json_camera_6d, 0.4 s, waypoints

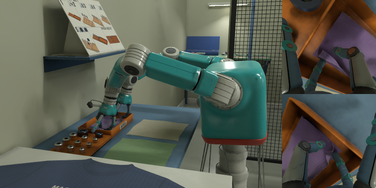R -111 113 1575, -24 93 29, 87 34 -36, 25, tips 0 -19 123, 96 0 109, 0 19 123, -92 0 112. L -174 157 1383, -23 93 29, -86 -33 38, 24, tips 0 19 123, 92 0 112, 0 -19 123, -97 0 108. Base. Camera 488, -1 -98 -22
{"right": {"position": [-0.111, 0.113, 1.575], "rotation": [0.434, -0.167, 0.885, 0.868, 0.340, -0.361], "gripper": 0.025, "thumb": [0.000, -0.019, 0.123], "index": [0.096, 0.000, 0.109], "middle": [0.000, 0.019, 0.123], "ring": [-0.092, 0.000, 0.112]}, "left": {"position": [-0.174, 0.157, 1.383], "rotation": [-0.447, 0.167, -0.879, -0.864, -0.333, 0.377], "gripper": 0.024, "thumb": [0.000, 0.019, 0.123], "index": [0.092, 0.000, 0.112], "middle": [0.000, -0.019, 0.123], "ring": [-0.097, 0.000, 0.108]}, "base": [0.000, 0.000, 0.000]}

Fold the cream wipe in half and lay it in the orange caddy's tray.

{"right": {"position": [-0.100, 0.093, 1.566], "rotation": [0.434, -0.167, 0.885, 0.868, 0.340, -0.361], "gripper": 0.025, "thumb": [0.000, -0.019, 0.123], "index": [0.096, 0.000, 0.109], "middle": [0.000, 0.020, 0.123], "ring": [-0.096, 0.000, 0.108]}, "left": {"position": [-0.163, 0.138, 1.374], "rotation": [-0.447, 0.167, -0.879, -0.864, -0.333, 0.377], "gripper": 0.025, "thumb": [0.000, 0.019, 0.124], "index": [0.095, 0.000, 0.109], "middle": [0.000, -0.020, 0.123], "ring": [-0.096, 0.000, 0.108]}, "base": [0.000, 0.000, 0.000]}
